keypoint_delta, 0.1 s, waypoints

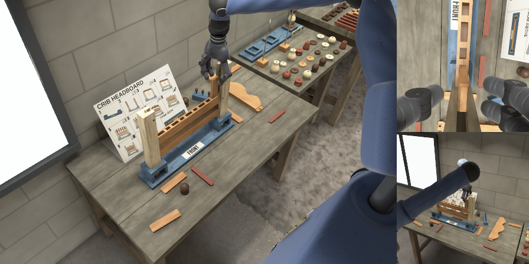R 76 843 1084, -2 100 1, -70 -2 71, 44, tips 0 -34 176, 15 33 178, -15 33 178. Base. Camera 1889, 1 74 68, 100 -1 0

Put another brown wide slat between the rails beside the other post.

R499486498497500504504500498t500500500i500500500m500500500 B500500500
